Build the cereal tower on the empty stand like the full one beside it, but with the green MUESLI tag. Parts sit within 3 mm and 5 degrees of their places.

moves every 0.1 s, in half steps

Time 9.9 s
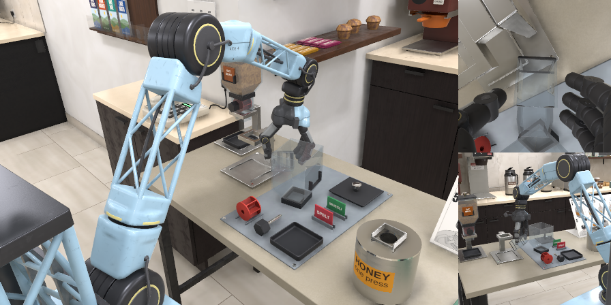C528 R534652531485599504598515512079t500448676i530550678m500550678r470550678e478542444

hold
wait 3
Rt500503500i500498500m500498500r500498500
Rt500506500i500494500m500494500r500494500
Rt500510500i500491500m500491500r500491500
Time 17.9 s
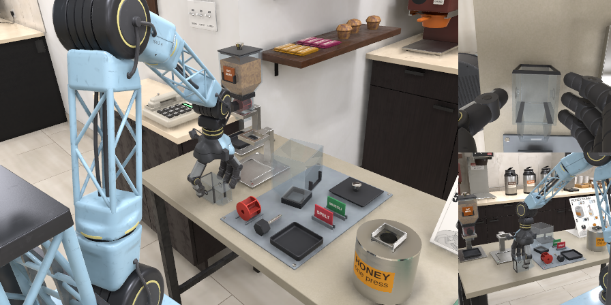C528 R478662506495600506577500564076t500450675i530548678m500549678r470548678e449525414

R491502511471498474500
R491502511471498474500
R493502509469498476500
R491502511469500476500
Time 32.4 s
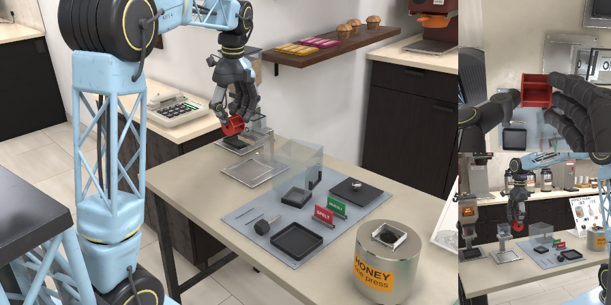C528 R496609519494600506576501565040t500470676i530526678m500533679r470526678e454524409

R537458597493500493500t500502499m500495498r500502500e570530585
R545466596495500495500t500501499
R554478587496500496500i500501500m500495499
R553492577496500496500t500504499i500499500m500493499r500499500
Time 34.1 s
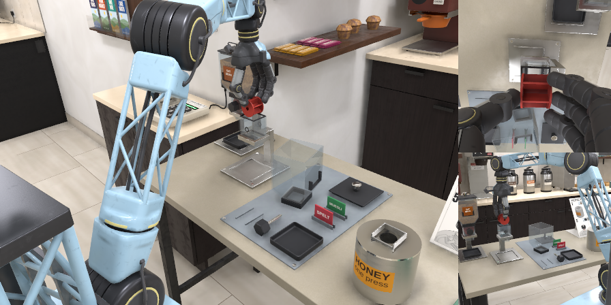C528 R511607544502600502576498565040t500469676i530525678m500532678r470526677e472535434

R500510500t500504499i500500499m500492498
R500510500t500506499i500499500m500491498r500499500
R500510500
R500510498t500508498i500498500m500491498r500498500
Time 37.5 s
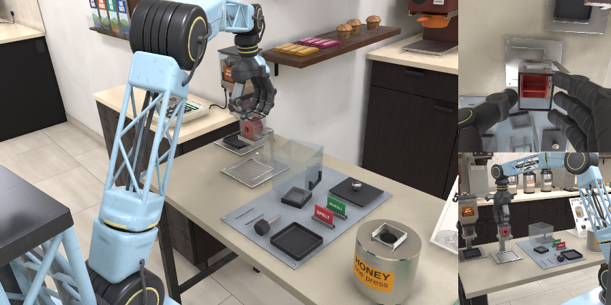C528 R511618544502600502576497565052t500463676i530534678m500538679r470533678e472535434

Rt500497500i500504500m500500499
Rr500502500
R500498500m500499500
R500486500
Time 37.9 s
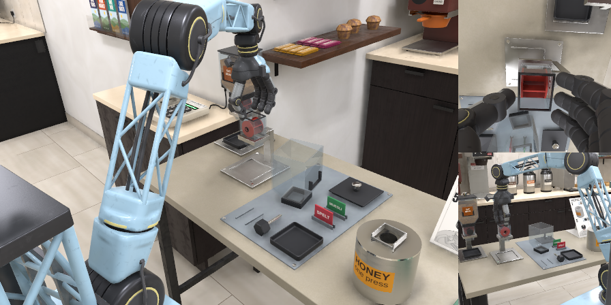C528 R511617544502600502576497565055t500460676i530537678m500538678r470537678e472535434

R500474500
R500468498
R500472498
R500482500
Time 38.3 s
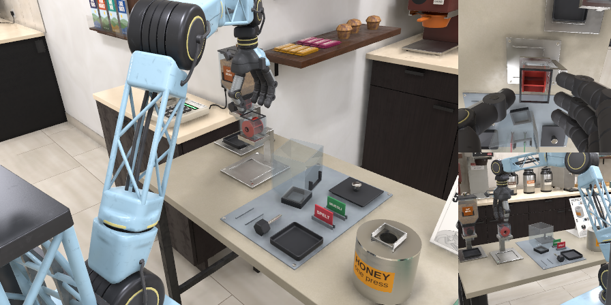C528 R511611544503600502576497565054t500460676i530537678m500538678r470537678e471535434

hold
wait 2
Ri500501500r500501501
Rt500492503i500514503m500507502r500514503
Rt500475505i500536504m500524504r500536504
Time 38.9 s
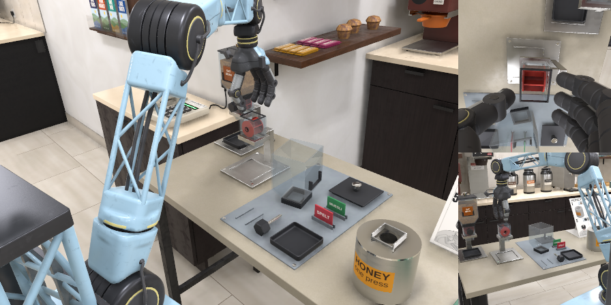C528 R511611544502600502576497565056t500459676i530540679m500539678r470540679e471535434

Rt500458503i500566492m500539502r500566491
Rt500454498i500565483m500544498r500566483
Rt500467496i500546481m500532496r500546481
hold
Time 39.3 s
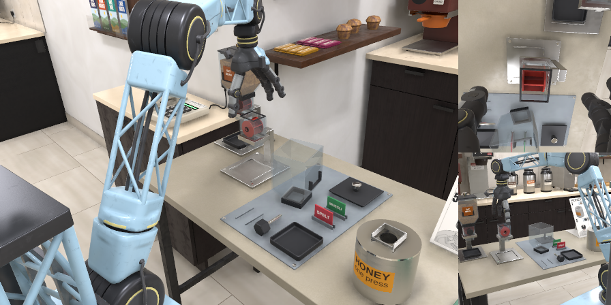C528 R511611544502600502576497565146t500415679i530610668m500585680r470611668e471535434

Rt500491497i500514489r500512490
Rt500496498i500510492r500510492
R502500496500498500500t500500499m500499500
R507498477498490500500t500505500m500495500
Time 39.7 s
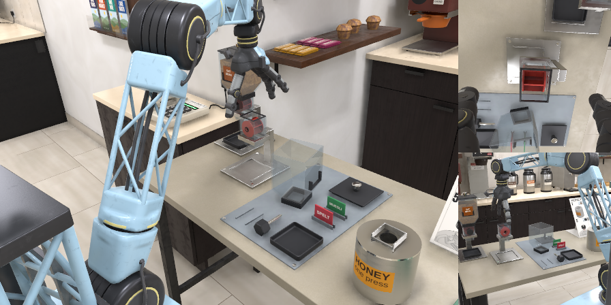C528 R511611544502600502576497565152t500408676i530624657m500590678r470624658e471535434

R514498451498482500500t500508500m500492500
R518498430498472498500t500510500m500490500
R520502416496466496500t500510499m500490499
R516506413496462496500t500509499m500490499
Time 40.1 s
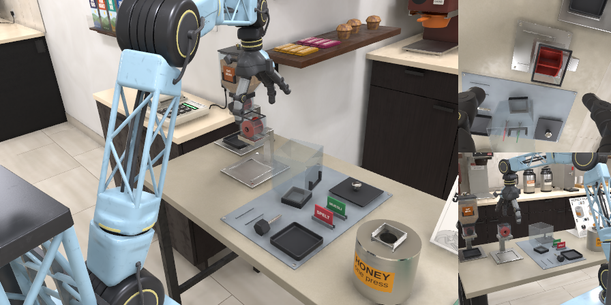C528 R514611531504600501562497578137t500419677i530625657m500579679r470625657e468531424

R512508415494462497500t500507499m500490499
R510512419495460495500t500506500m500489500
R507516420496460496500t500506500m500489500
R505516422496462496500t500507500m500488500
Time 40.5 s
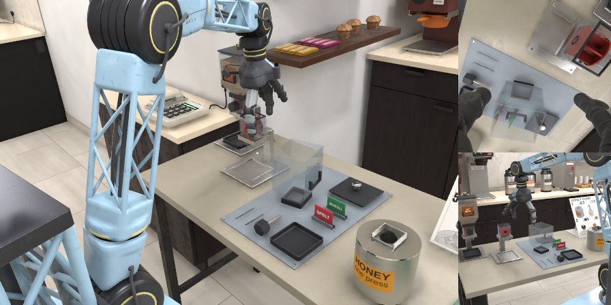C528 R516614514507600500538497593116t500426676i530625657m500566678r470625657e461526412

R505518424496462496500t500508500m500488500
R503524428496460496500t500508499m500488500
R501526428497460494500t500508499m500489500
R498528429499462494500t500509500m500489500
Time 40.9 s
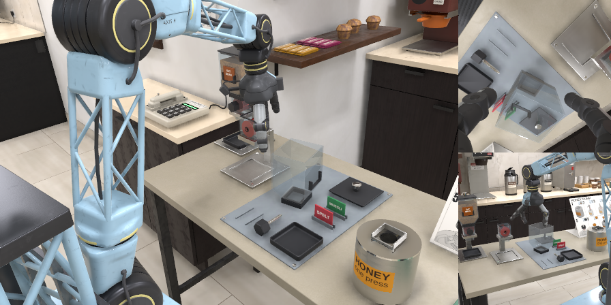C528 R517619499510600501510498599094t500435676i530625657m500552678r470625657e452523402

R496532431499462494500t500509500m500488500
R496536431498462496500t500510500m500488500
R498542435498460496500t500510500m500495500
R495546437499460494500t500510500m500495500
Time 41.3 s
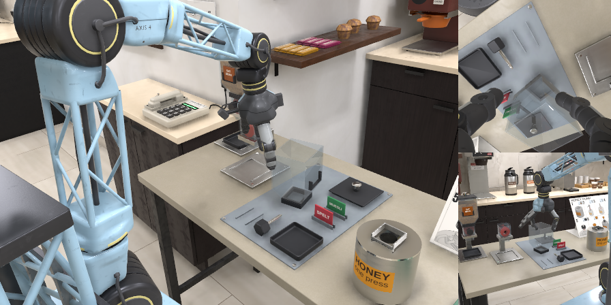C528 R516627485513599504482498598071t500445676i530625657m500539678r470625657e442522394

R495552439499462494500t500510500
R492560445501462494500t500511500
R494568449501462494500t500511500
R493574457501460494500t500502500i500499501m500494499r500499501
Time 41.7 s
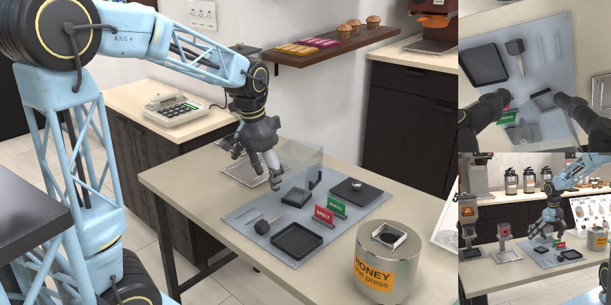C528 R515639474515598509455499589058t500456676i530625657m500537678r470625657e436521390

R494578465500462496500t500501500i500499500m500499500r500500499
R496576479502468496500t500502500i500499500r500500499
R497564488502476496500m500498500r500501500
R498540496500486498500t500508499i500497503m500491498r500498502
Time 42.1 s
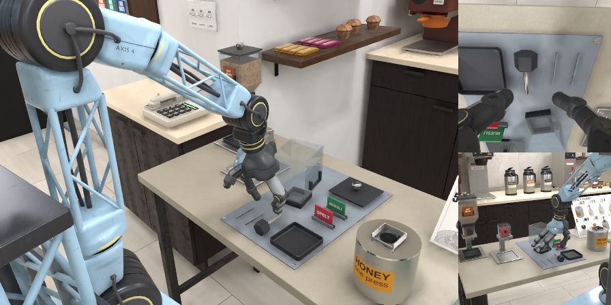C528 R515654469515598513436500577054t500458676i530623657m500535678r470624657e438521390

Rt500502500i500501499m500501500r500501500
Rt500501500
Rr500501499
R500502498
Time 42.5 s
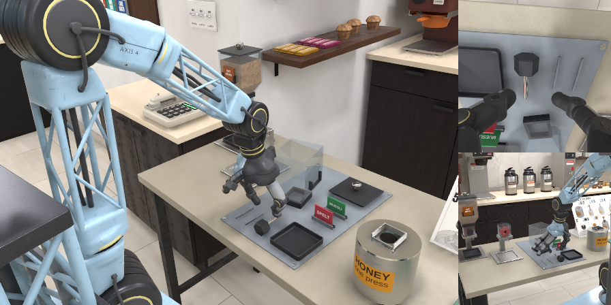C528 R514656469515598514434500575051t500461676i530624657m500535678r470625657e439521391

R500516498i500501500
R502530500500502500500i500500501
R502536502i500500501
R500536500500502500500
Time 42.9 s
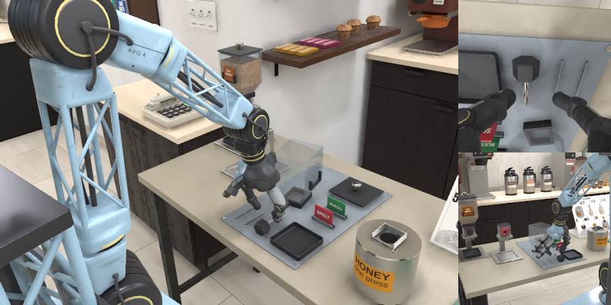C528 R515661469515598513435500576051t500461676i530625657m500536678r470625657e443521393

R498532498
R500528498
R505516495i500501499
R509508489
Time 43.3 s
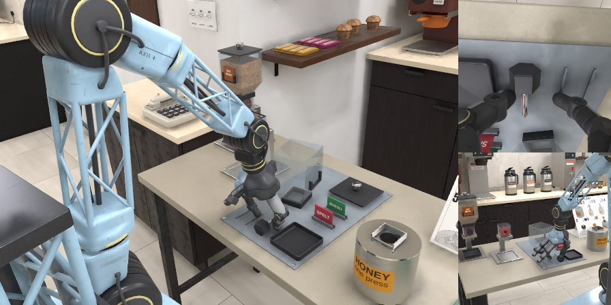C528 R515666468516598513435500576051t500461676i530624658m500536678r470625657e446522396

R512502485
R512500483
R508500485
R501500488
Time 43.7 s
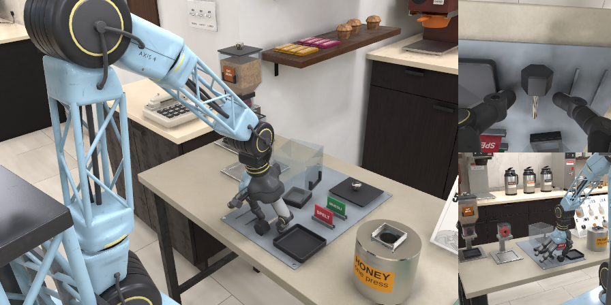C528 R517667465516598513435500576051t500461676i530623658m500536678r470625657e446522395

R491500491
R481500492
R477500489
R477500487
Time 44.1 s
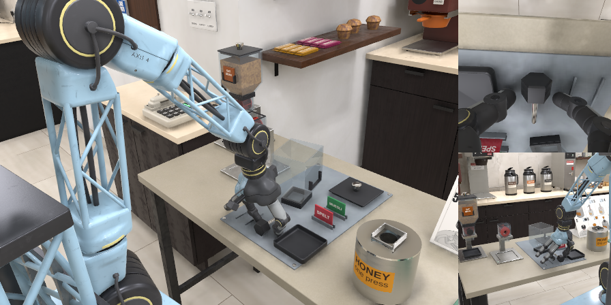C528 R514667463516598513435500576051t500461676i530623658m500536678r470625657e443522393

R478500483
R480498484
R487498488
hold
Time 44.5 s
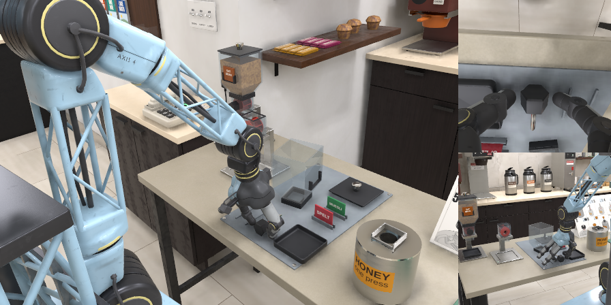C528 R510667460516598513435500576051t500461676i530623658m500536678r470625657e439521391

hold
hold
Rt500503500m500497500
Rt500507500m500494500
Rt500510500m500490500
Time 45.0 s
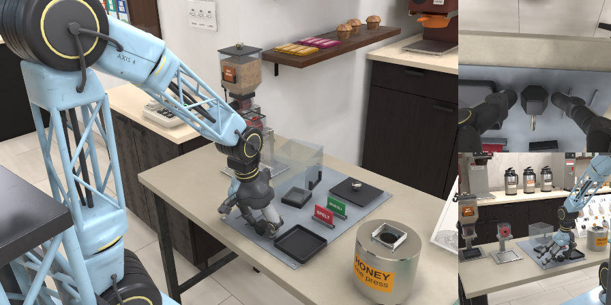C528 R510667460516598513435500576045t500465676i530623658m500532678r470625657e439521391

Rt500501500m500499500
Rt500504499i500500499m500494499r500498502
Rt500509497i500497503m500486496r500494505
Rt500516496i500493506m500477493r500493506
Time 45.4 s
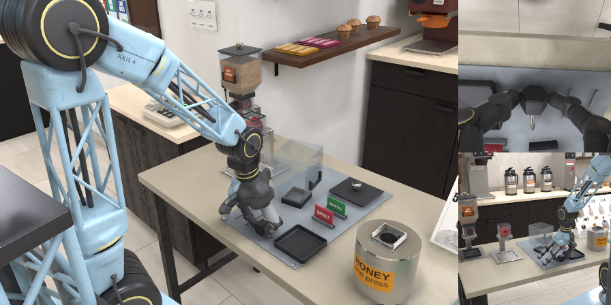C528 R510667460516598513435500576035t500469675i530620661m500527677r470621659e439521391

Ri500492506r500492506
Ri500491507r500492506
Rt500514496i500493505r500492506
Ri500493505r500492505
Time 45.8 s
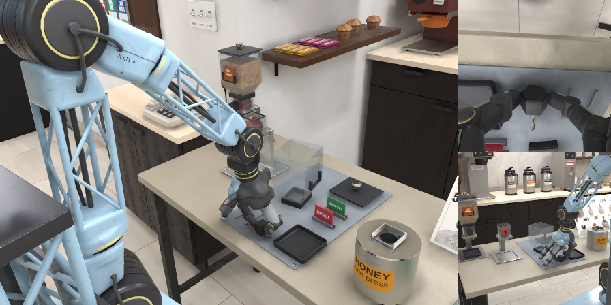C528 R510667460516598513435500576034t500470675i530611668m500527677r470612666e439521391

Ri500496503r500492505
Ri500496502r500492505
R500488502i500499501r500492505
R498470504r500492505
